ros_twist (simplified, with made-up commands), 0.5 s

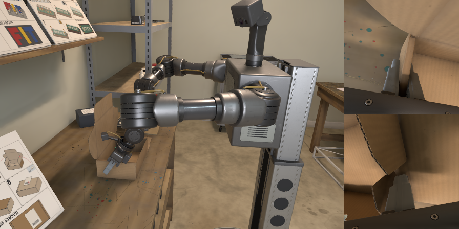R 526 -67 848, 7 42 -91, 0 -91 -42, 0. L 597 164 856, 55 -1 -84, -3 -100 0, 9. Base. Camera 292 1072 1437, 6 -94 -35, -100 -7 3

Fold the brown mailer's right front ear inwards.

right_twist: {linear: {x: -0.048, y: 0.070, z: -0.001}, angular: {x: 0.01, y: 0.11, z: -0.01}}
right_gripper: {position: 0.000}
left_twist: {linear: {x: 0.000, y: 0.000, z: 0.000}, angular: {x: 0.00, y: 0.00, z: 0.00}}
left_gripper: {position: 0.004}
cmd_vel: {linear: {x: 0.000, y: 0.000}, angular: {z: 0.000}}
